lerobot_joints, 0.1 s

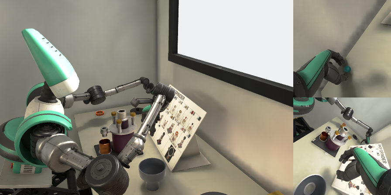R joints 99 63 -55 103 120 -92 -44, 481 -209 200, 0 0 -100, 0 100 0, 30, tips 15 24 124, 24 69 125, 6 70 125, -10 40 66, -22 39 59. L joints 92 28 -40 36 53 -63 -23, 790 356 38, 4 14 -99, -95 30 0, 34, tips 15 -22 124, 24 -71 125, 6 -72 125, -10 -40 66, -21 -39 59. Torso joints 111. Base. Camera 172 -972 651, 34 87 -35, 93 -37 -2
{"right_j1.pos": 99.4, "right_j2.pos": 63.4, "right_j3.pos": -54.5, "right_j4.pos": 102.9, "right_j5.pos": 120.2, "right_j6.pos": -92.3, "right_j7.pos": -43.7, "right_grip.pos": 31, "right_thumb_x.pos": 14.8, "right_thumb_y.pos": 24.4, "right_thumb_z.pos": 124.2, "right_index_x.pos": 23.9, "right_index_y.pos": 68.9, "right_index_z.pos": 125.2, "right_middle_x.pos": 6.4, "right_middle_y.pos": 69.9, "right_middle_z.pos": 125.2, "right_ring_x.pos": -9.7, "right_ring_y.pos": 40.1, "right_ring_z.pos": 65.8, "right_little_x.pos": -21.5, "right_little_y.pos": 39.4, "right_little_z.pos": 59.3, "left_j1.pos": 91.7, "left_j2.pos": 27.8, "left_j3.pos": -40.2, "left_j4.pos": 36.3, "left_j5.pos": 53.3, "left_j6.pos": -63.0, "left_j7.pos": -23.5, "left_grip.pos": 36, "left_thumb_x.pos": 15.0, "left_thumb_y.pos": -22.4, "left_thumb_z.pos": 123.9, "left_index_x.pos": 24.0, "left_index_y.pos": -71.4, "left_index_z.pos": 125.1, "left_middle_x.pos": 6.1, "left_middle_y.pos": -72.3, "left_middle_z.pos": 125.2, "left_ring_x.pos": -9.7, "left_ring_y.pos": -40.3, "left_ring_z.pos": 65.8, "left_little_x.pos": -21.2, "left_little_y.pos": -38.8, "left_little_z.pos": 59.4, "t1.pos": 111.3, "forward.pos": 0.0, "left.pos": 0.0, "turn_left.pos": 0.0}

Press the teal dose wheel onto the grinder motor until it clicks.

{"right_j1.pos": 99.4, "right_j2.pos": 63.4, "right_j3.pos": -54.5, "right_j4.pos": 103.0, "right_j5.pos": 120.2, "right_j6.pos": -92.3, "right_j7.pos": -43.6, "right_grip.pos": 31, "right_thumb_x.pos": 15.0, "right_thumb_y.pos": 24.5, "right_thumb_z.pos": 124.2, "right_index_x.pos": 23.5, "right_index_y.pos": 68.6, "right_index_z.pos": 125.2, "right_middle_x.pos": 6.2, "right_middle_y.pos": 69.4, "right_middle_z.pos": 125.1, "right_ring_x.pos": -9.7, "right_ring_y.pos": 40.1, "right_ring_z.pos": 65.9, "right_little_x.pos": -21.3, "right_little_y.pos": 39.4, "right_little_z.pos": 59.3, "left_j1.pos": 90.6, "left_j2.pos": 27.4, "left_j3.pos": -40.0, "left_j4.pos": 35.2, "left_j5.pos": 53.4, "left_j6.pos": -61.7, "left_j7.pos": -24.1, "left_grip.pos": 36, "left_thumb_x.pos": 15.2, "left_thumb_y.pos": -22.3, "left_thumb_z.pos": 123.9, "left_index_x.pos": 24.0, "left_index_y.pos": -71.3, "left_index_z.pos": 125.0, "left_middle_x.pos": 6.0, "left_middle_y.pos": -71.6, "left_middle_z.pos": 125.1, "left_ring_x.pos": -9.8, "left_ring_y.pos": -40.0, "left_ring_z.pos": 65.7, "left_little_x.pos": -20.9, "left_little_y.pos": -38.8, "left_little_z.pos": 59.7, "t1.pos": 111.3, "forward.pos": 0.2, "left.pos": -0.1, "turn_left.pos": 0.0}
